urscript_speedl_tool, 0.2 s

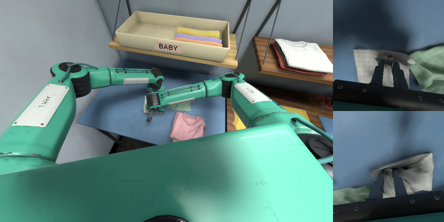R -65 658 388, 0 95 32, -98 -6 17, 21. L -81 654 494, -12 99 5, 98 12 -17, 19. Base. Camera 686, 0 87 50, 100 0 0

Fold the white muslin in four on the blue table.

speedl(in_tool([-0.003, 0.007, -0.004, 0.12, 0.01, -0.01]), a=5) # right
rq_move(184) # right
speedl(in_tool([0.003, -0.011, -0.005, -0.16, 0.00, -0.02]), a=5) # left
rq_move(144) # left
set_base([0.000, 0.000, 0.00])
